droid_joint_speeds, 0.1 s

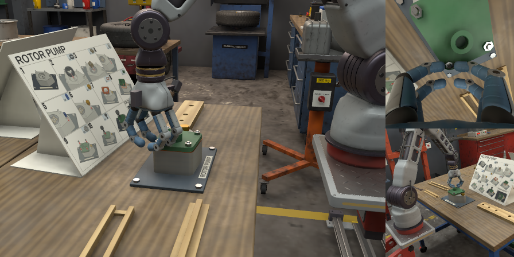R joints -19 27 113 0 40 -133, 778 165 74, 1 0 -100, -89 46 0, 15, tips 19 -15 130, 18 15 130, -18 15 130, -18 -15 130. Torso joints 344. Base. Camera 554 924 405, 16 -92 -34, -98 -18 1

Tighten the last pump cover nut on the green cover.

[0.01, 0.00, 0.01, 0.04, -0.01, -0.25, 0.96, 0.000, 0.015, 0.000, 0.000, -0.020, 0.000, 0.000, -0.020, 0.000, 0.000, 0.015, 0.000, 0.000, 0.000, 0.000, 0.00]
